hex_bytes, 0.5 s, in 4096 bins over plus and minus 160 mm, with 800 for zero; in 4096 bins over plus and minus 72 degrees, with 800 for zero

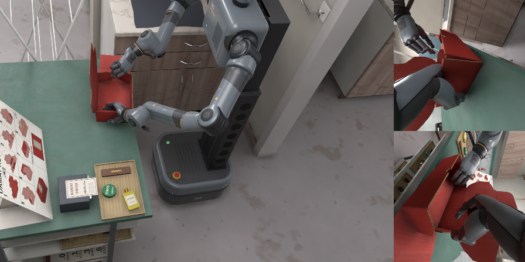R -93 1476 1377, -69 71 13, -19 -1 -98, 16, tips 17 23 124, 26 69 125, 6 44 75, -13 40 66. L -83 1557 1156, -62 78 -7, 14 3 -99, 11, tips 17 -39 122, 25 -65 124, 6 -66 124, -14 -65 120. Base. Camera 1580, 16 79 59, 98 -20 0

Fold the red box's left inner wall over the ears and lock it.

800800800800800800D448008008008008008008008008008008008007617F375B7EB7C480C8F67EE8B18118007D58038007D58027F1791801800800800
